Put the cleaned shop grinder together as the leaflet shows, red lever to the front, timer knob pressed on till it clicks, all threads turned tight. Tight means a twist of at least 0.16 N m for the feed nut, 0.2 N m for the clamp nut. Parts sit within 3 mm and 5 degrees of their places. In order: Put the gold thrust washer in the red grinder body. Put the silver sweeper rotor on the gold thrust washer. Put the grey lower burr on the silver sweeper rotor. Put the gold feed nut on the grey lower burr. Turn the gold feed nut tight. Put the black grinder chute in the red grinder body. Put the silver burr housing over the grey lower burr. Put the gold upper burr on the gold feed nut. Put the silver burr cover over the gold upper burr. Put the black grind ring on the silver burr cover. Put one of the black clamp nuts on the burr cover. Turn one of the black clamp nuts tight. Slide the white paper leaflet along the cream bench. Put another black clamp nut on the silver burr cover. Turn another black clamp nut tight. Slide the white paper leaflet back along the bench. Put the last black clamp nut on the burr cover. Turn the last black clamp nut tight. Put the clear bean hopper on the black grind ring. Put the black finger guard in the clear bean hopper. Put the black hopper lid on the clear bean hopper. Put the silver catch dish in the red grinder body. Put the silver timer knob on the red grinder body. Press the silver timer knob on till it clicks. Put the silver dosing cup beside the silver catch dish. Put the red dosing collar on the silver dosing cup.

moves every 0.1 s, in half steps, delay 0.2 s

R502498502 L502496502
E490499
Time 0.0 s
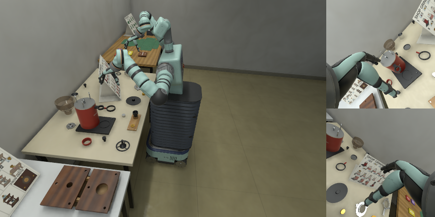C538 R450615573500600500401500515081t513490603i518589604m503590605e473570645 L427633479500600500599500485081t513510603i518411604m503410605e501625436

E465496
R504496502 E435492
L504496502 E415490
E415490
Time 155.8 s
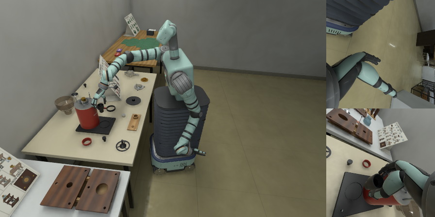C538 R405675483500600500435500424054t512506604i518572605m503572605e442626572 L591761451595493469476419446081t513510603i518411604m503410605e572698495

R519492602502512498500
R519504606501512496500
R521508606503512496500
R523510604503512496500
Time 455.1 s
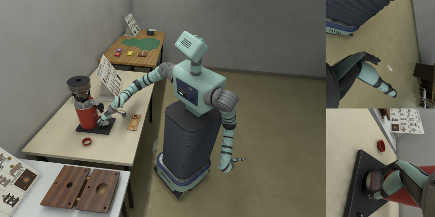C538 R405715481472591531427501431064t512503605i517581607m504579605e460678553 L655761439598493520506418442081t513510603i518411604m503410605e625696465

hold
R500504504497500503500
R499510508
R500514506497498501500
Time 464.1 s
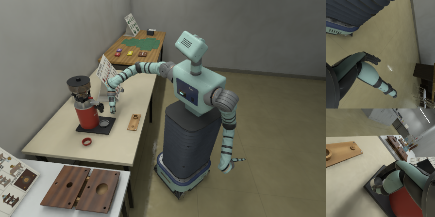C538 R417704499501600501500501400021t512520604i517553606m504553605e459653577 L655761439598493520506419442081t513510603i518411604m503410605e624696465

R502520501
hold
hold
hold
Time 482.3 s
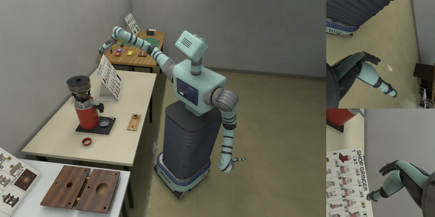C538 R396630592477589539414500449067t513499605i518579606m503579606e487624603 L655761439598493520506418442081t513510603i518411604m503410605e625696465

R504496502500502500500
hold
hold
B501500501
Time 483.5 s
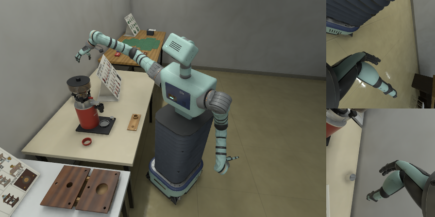C538 R356631545471589534424500435067t513499605i518579606m503579606e445624572 L640761444592493538517418445081t513510603i518411604m503410605e606696463

B520496521
hold
hold
hold
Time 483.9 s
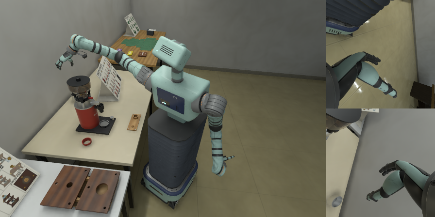C538 R345630524468589532429500429067t513499605i518579606m503579606e431624559 L635761444589493545521419446081t513510603i518411604m503410605e600696462

hold
hold
hold
hold
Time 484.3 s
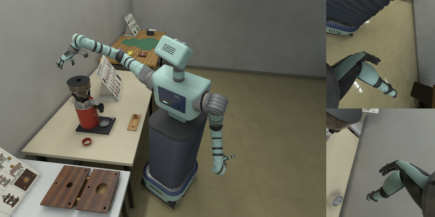C538 R345630525468589532429500429067t513499605i518579606m503579606e431624559 L636761445589493545521418446081t513510603i518411604m503410605e600696462

hold
hold
hold
R494522511503508502500
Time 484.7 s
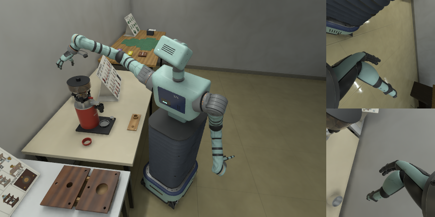C538 R345630526468589532429500429067t513499605i518579606m503579606e431624559 L636761445589493545521418446081t513510603i518411604m503410605e600696461

R487548523506514505500
R483568535508520506500
R478582541508526509500
R477588543510526507500
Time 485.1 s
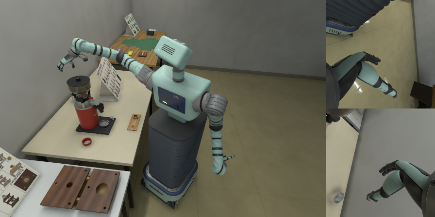C538 R343640531469587539422501437067t513499605i518579606m503579606e433627561 L636761445589493545521418446081t513510603i518411604m503410605e600696462

R477590543510526507500
R476590545510526507500
R476590545512526507500
R476590545514528505500
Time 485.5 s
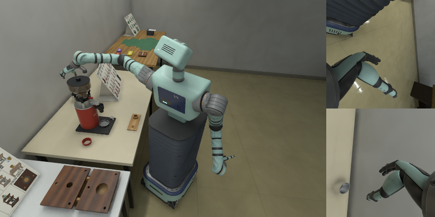C538 R337661541474582551411500454067t513499605i518579606m503579606e434632562 L636761445589493545521418446081t513510603i518411604m503410605e600696462

R474590543512528504500
R474590543512526504500
R476588545512526504500
R476586545512526504500
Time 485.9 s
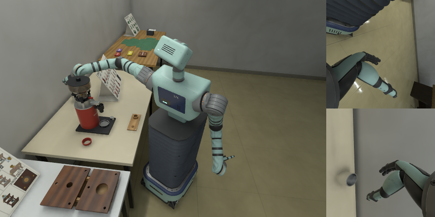C538 R331682552484576563403501474067t513499605i518579606m503579606e428636557 L636761445589493545521418446081t513510603i518411604m503410605e600696461

R478584539510522503500
R486570522506514502500
R497554508
R502528501
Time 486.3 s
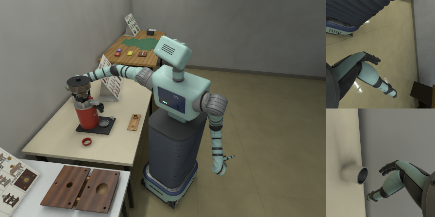C538 R326701560494571570400500491067t513499605i518579606m503579606e422648547 L636761445589493545521418446081t513510603i518411604m503410605e600696461

R503504500
hold
hold
hold
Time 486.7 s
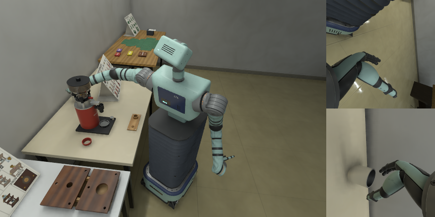C538 R326705560493571570400500491067t513499605i518579606m503579606e421651546 L636761445589493545521418446081t513510603i518411604m503410605e600696461

hold
hold
R501494498
hold
R503496500
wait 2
R496508499
R491520498
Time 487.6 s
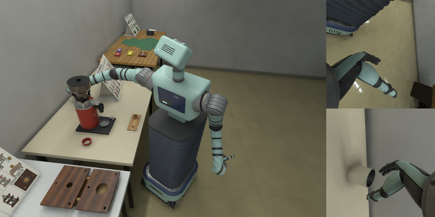C538 R326705560493571570400500491067t513499605i518579606m503579606e421651546 L636761445589493545521418446081t513510603i518411604m503410605e600696461

R494528498
R500530500
R503526500
R503520500
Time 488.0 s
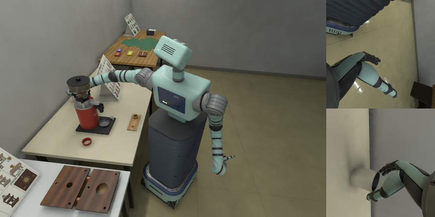C538 R325711560494571570400500491067t513499605i518579606m503579606e420655542 L636761445589493545521418446081t513510603i518411604m503410605e600696461

R503510500
R503500500
hold
hold
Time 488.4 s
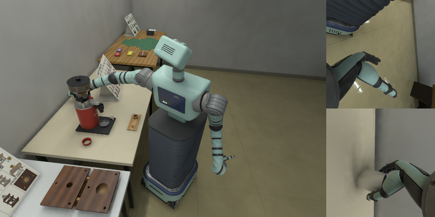C538 R325715560493571570400500491067t513499605i518579606m503579606e419658540 L636761445589493545521418446081t513510603i518411604m503410605e600696461

Rt500503500i500499500m500498500
Rt500505500i500497500m500496500
Rm500496500
Rt500505500i500497500m500496500
Rt500505500i500497500m500495500
Ri500497500m500495500
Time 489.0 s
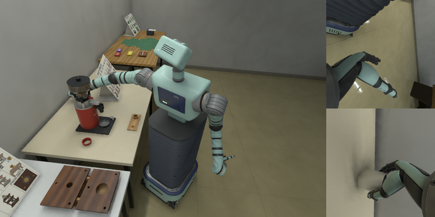C538 R325715560493571570400500491059t513504605i518576606m503575606e420658540 L636761445589493545521418446081t513510603i518411604m503410605e600696461

Rt500504500i500497500m500495500
Rt500499500i500497500m500495500
Rt500499500i500497500m500500499
Ri500497500
Ri500496500
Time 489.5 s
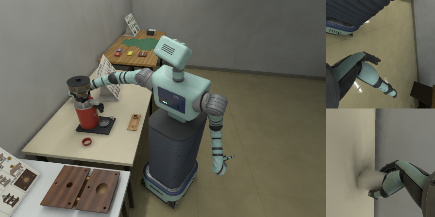C538 R325715560493571570400500491053t513506605i518572606m503570606e420658540 L636761445589493545521418446081t513510603i518411604m503410605e600696461

Rt500501500i500501500
Rt500508500i500497500m500497500
Rt500514499i500493499m500495499
Rt501518498i500490499m500494499
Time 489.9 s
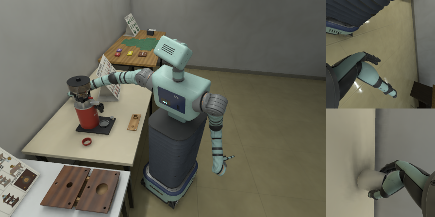C538 R325715560493571570400500491051t513507605i518571606m503570605e420658540 L636761445589493545521418446081t513510603i518411604m503410605e600696461

Ri500490499
R503490500t501517498i500489499m500493499
R503470500
R511454496
R543464480500498500500
